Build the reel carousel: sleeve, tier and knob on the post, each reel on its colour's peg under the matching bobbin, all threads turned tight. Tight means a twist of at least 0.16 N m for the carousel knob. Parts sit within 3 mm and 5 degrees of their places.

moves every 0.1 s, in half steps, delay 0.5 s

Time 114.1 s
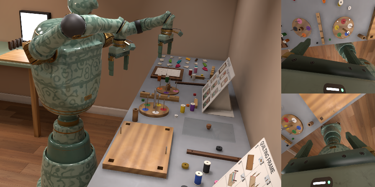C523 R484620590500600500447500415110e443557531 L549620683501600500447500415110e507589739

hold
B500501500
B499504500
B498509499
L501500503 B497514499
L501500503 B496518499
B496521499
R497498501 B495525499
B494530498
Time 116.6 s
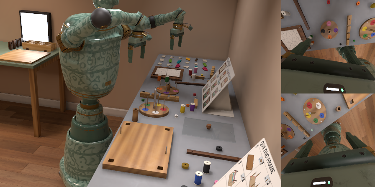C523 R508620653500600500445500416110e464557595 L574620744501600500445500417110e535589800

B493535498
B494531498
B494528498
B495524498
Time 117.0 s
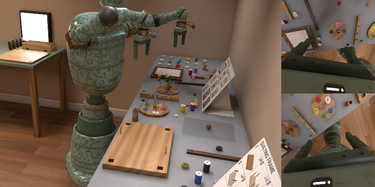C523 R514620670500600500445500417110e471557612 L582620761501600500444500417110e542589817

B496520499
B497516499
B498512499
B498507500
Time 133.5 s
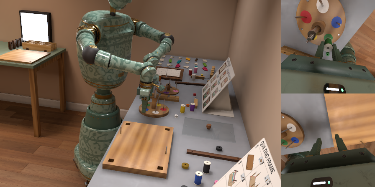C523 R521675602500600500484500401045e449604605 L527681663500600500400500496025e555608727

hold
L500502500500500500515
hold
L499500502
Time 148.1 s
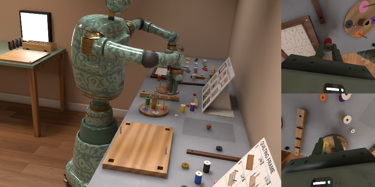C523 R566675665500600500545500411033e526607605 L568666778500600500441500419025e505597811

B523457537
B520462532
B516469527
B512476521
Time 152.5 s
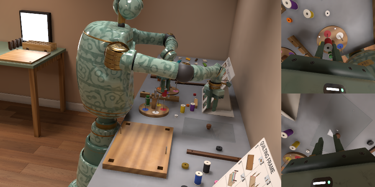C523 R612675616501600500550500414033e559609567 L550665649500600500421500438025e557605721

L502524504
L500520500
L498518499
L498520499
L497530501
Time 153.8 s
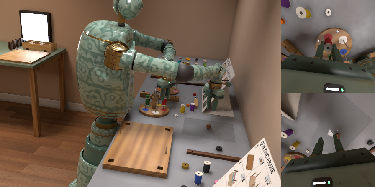C523 R612676616501600500550500414033e559608567 L551681649500600500421500438025e553619721

L499500502499500502516
hold
hold
L498500499
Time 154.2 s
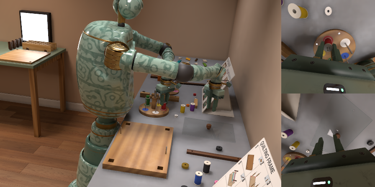C523 R612675616501600500550500414033e559608567 L551686649500600500421500438025e553621721

L498496499
L500474500
L504452505
L520442524500494500497e502462526
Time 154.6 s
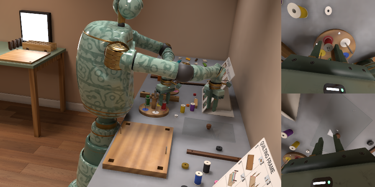C523 R612676616500600500550500414033e559608567 L551686650499600499421499438041e552621722

L537444545500488500500e491462545
L552460563500484500500e480468554
R497498505500500500503 L559478573502482501500e472478558
R483498517500496500500 L561490577502482501500
R469498534500494500500 L562498575501484498496
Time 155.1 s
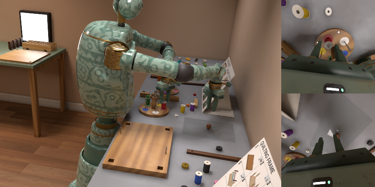C523 R612676616501600500550500414033e559609567 L552680651500600499422499438041e553615724

R455496551500492500500 L564500576501484498500
R444494563500488500505 L563502578500482500500
R439494570500488500500 L561502577500482500500
R438496572499488502500 L561502577501482498500
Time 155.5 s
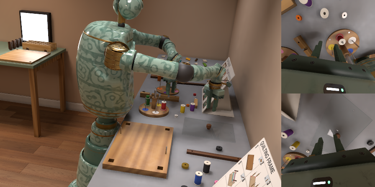C523 R611676617500600500550500414036e559609567 L564672665499600499430499429038e548610737

R437500570499488502500 L564502576501482498500
R437504570502488501500 L564500576501484498500
R442510567502488501500 L562500575501484498500
R448518557500490500500 L562502575501482498500
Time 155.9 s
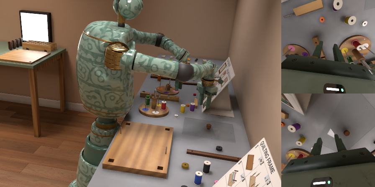C523 R601675629501600500557500418041e560608571 L578672682499600499440499420034e541609745

R467526538500492500500 L564504576501482498500
R482528519 L562508575501482498500
R493520507 L558516567502484497500
R496508502 L551524557502486497500
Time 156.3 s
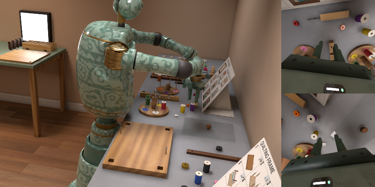C523 R587675645500600500564500423041e559608579 L593673699499600499451499413034e539609747

L534530538501490498500
L520530521501494498500
L507520507
hold
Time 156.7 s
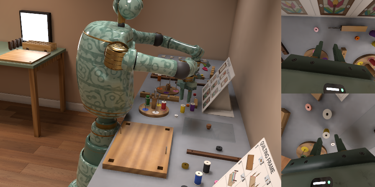C523 R581681652500600500568500426041e558612584 L607675715499600499463499407034e542610745

L499500497501500498500
hold
hold
L500500500
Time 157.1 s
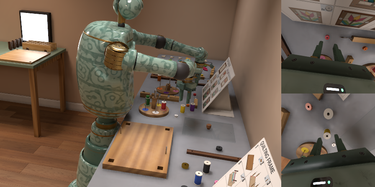C523 R580681652500600500568500426041e558612584 L613681723500600499470499405034e544614741

hold
R499500497
hold
hold
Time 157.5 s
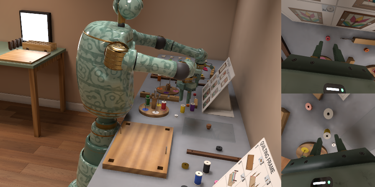C523 R580681652500600500568500426041e558612584 L613682723500600500470500405034e544614741

hold
R496514502
R495530504
R495536504
R497536501
R498528499
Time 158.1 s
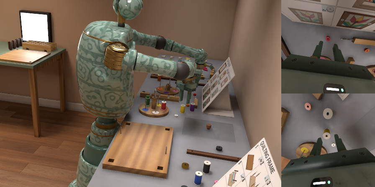C523 R580682652500600500568500426041e558612584 L613682723500600500470500405034e544614741

R498518499
R500508500
R500502500
hold
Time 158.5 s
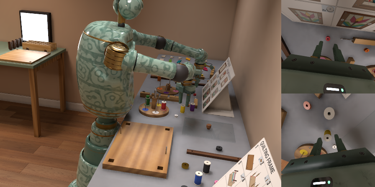C523 R580688653500600500568500426041e557617585 L613682723500600500470500405034e544614741

R498498499500498500481
hold
hold
hold
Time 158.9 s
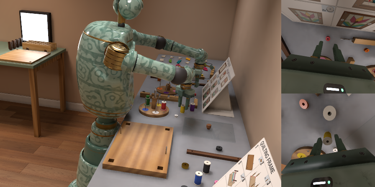C523 R580692653500600500568500426041e556618586 L613682723500600500470500405034e544614741

R500496500
R500472500e507476497
R497444501
R493420503500496500500
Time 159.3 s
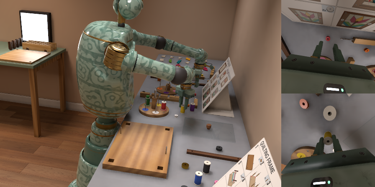C523 R580692652500600500568500427027e556618586 L613682723500600500470500405034e544614741

R483408507500490500500 L498498499
R457418516500488500500
R430436527499486502500
R413456534499486502500
R403476538499486502500
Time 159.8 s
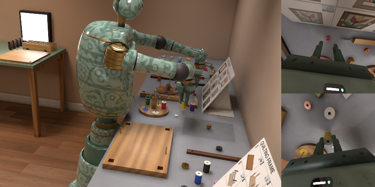C523 R579681653501600500569500428027e558611584 L613682723500600500470500405034e544614741

R403490538499486502500
R412496536500488500500
R429498529500492500500
R450498519502494501500
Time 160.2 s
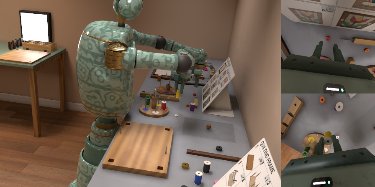C523 R566666658501600500576500435027e559601586 L613682723500600500470500405034e544614741

R474500509
R492502502
hold
hold
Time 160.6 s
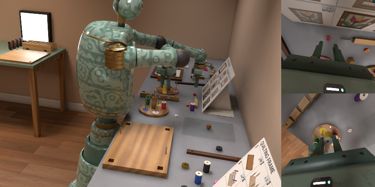C523 R547665665501600500581499442027e557598594 L613682723500600500470500405034e544614741

R500500500
hold
hold
hold
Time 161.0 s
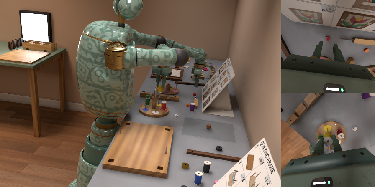C523 R544665666500600501582500443027e557598595 L613682723500600500470500405034e544614741

R494512498498500499500 L499522502
R491522499 L498548503
R494522498 L497560501
R497518498 L499560502
R498516499 L498548499
R500514500 L498532499501500498480
R497518501 L500514500
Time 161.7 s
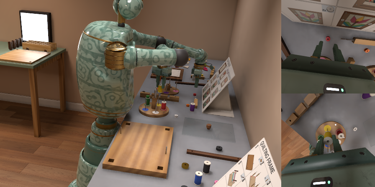C523 R543668666501600500582499443027e557600596 L613685723500600500469500405034e544616740

R497524501 L499504502
R498536499
R501544498
R500544500
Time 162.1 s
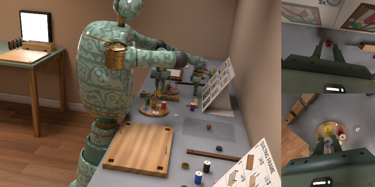C523 R543672666500600500582500443027e557602596 L613697723500600500470500405034e545622736

R500542500
R500532500e494530498
R498522499
R498510499
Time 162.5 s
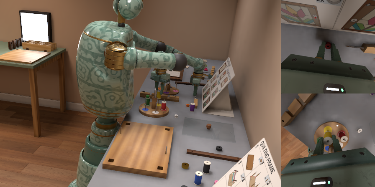C523 R543679666500600500582500443027e556608597 L613698724501600500470500405019e545622736

R500502500
hold
hold
R500502500500500500514
